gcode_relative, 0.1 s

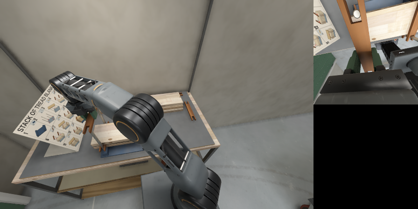R 432 391 285, -1 -7 -100, -3 -100 7, 31. Base. Head -12 46. Camera 19 150 727, 68 -14 -72, -20 -98 0

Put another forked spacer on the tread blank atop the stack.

G91 G1 X-0.4 Y-0.7 Z-4.4 A0.0 B0.0 C0.0 S0.3
